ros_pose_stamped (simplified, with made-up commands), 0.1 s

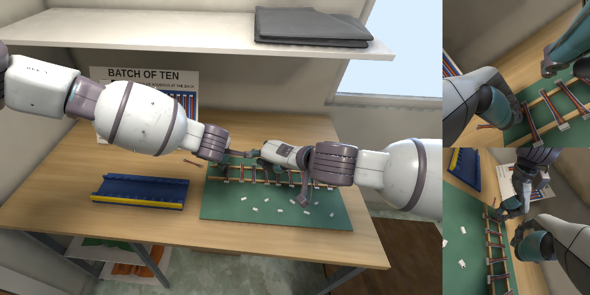R 642 -168 97, 40 -14 -90, 65 74 17, 0, tips 45 96 117, 41 136 150, 7 49 80. L 702 -3 32, 1 0 -100, -100 7 -1, 0, tips 21 -45 153, 25 -66 154, 9 -54 80. Base. Head 0 46. Camera 202 0 630, 70 0 -72, 0 -100 0
right_pose: {position: {x: 0.6415, y: -0.1683, z: 0.0972}, orientation: {x: 0.359, y: 0.907, z: 0.008, w: 0.220}}
right_gripper: {position: 0.0000}
right_thumb: {thumb_x: 0.0446, thumb_y: 0.0959, thumb_z: 0.1172}
right_index: {index_x: 0.0406, index_y: 0.1356, index_z: 0.1499}
right_middle: {middle_x: 0.0074, middle_y: 0.0495, middle_z: 0.0800}
left_pose: {position: {x: 0.7025, y: -0.0032, z: 0.0324}, orientation: {x: -0.680, y: 0.733, z: -0.005, w: 0.004}}
left_gripper: {position: 0.0000}
left_thumb: {thumb_x: 0.0206, thumb_y: -0.0451, thumb_z: 0.1530}
left_index: {index_x: 0.0249, index_y: -0.0663, index_z: 0.1545}
left_middle: {middle_x: 0.0087, middle_y: -0.0544, middle_z: 0.0800}
base: {forward: 0.0000, left: 0.0000, turn_left: 0.000}
head: {pan: -0.001, tilt: 0.798}

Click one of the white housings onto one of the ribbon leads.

right_pose: {position: {x: 0.6424, y: -0.1682, z: 0.0965}, orientation: {x: 0.359, y: 0.907, z: 0.007, w: 0.219}}
right_thumb: {thumb_x: 0.0446, thumb_y: 0.0957, thumb_z: 0.1169}
right_index: {index_x: 0.0405, index_y: 0.1357, index_z: 0.1499}
right_middle: {middle_x: 0.0074, middle_y: 0.0495, middle_z: 0.0799}
left_pose: {position: {x: 0.7024, y: -0.0019, z: 0.0264}, orientation: {x: -0.680, y: 0.734, z: -0.001, w: 0.005}}
left_thumb: {thumb_x: 0.0251, thumb_y: -0.0793, thumb_z: 0.1376}
left_index: {index_x: 0.0311, index_y: -0.0345, index_z: 0.1378}
left_middle: {middle_x: 0.0087, middle_y: -0.0551, middle_z: 0.0786}
base: {forward: 0.0000, left: 0.0001, turn_left: 0.000}
